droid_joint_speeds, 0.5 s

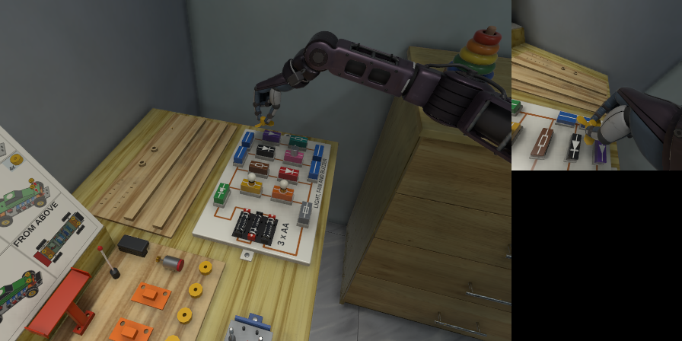R joints 71 68 -57 60 79 -60 19, 562 -515 134, 11 22 -97, 89 -45 0, 2, tips 13 28 104, 14 48 106, 5 38 53, -9 36 47, -18 35 43. Torso joints 567. Base. Camera 494 111 568, 9 -71 -70, -99 -15 2

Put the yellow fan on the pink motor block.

[0.00, 0.00, 0.00, -0.02, 0.01, 0.00, -0.02, 1.00, 0.000, 0.000, 0.000, 0.000, 0.000, 0.000, 0.000, 0.000, 0.000, 0.000, 0.000, 0.000, 0.000, 0.000, 0.000, 0.000, -0.054, 0.142, -0.274]
